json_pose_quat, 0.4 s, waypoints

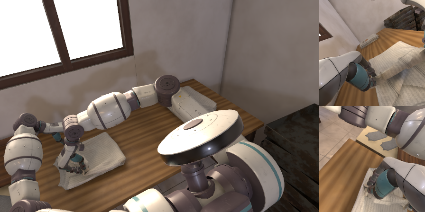R 633 310 93, 0 -35 -94, 12 93 -34, 0, tips 21 42 153, 31 59 154, 8 60 154. L 850 305 95, -1 -19 -98, -8 98 -19, 1, tips 22 -45 153, 32 -67 155, 6 -66 154. Base. Camera -186 318 962, 71 -40 -58, -52 -86 -3
{"right": {"position": [0.633, 0.310, 0.093], "rotation": [0.011, 0.060, 0.983, -0.175], "gripper": 0.000, "thumb": [0.021, 0.042, 0.153], "index": [0.031, 0.059, 0.154], "middle": [0.008, 0.060, 0.154]}, "left": {"position": [0.850, 0.305, 0.095], "rotation": [0.007, 0.037, -0.995, 0.096], "gripper": 0.001, "thumb": [0.022, -0.045, 0.153], "index": [0.032, -0.067, 0.155], "middle": [0.006, -0.066, 0.154]}, "base": [0.000, 0.000, 0.000]}

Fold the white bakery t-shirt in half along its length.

{"right": {"position": [0.632, 0.315, 0.084], "rotation": [0.014, 0.060, 0.982, -0.178], "thumb": [0.026, 0.075, 0.140], "index": [0.028, 0.040, 0.144], "middle": [0.007, 0.050, 0.148]}, "left": {"position": [0.849, 0.310, 0.084], "rotation": [0.004, 0.037, -0.994, 0.099], "gripper": 0.000, "thumb": [0.025, -0.078, 0.139], "index": [0.029, -0.046, 0.145], "middle": [0.007, -0.056, 0.149]}}
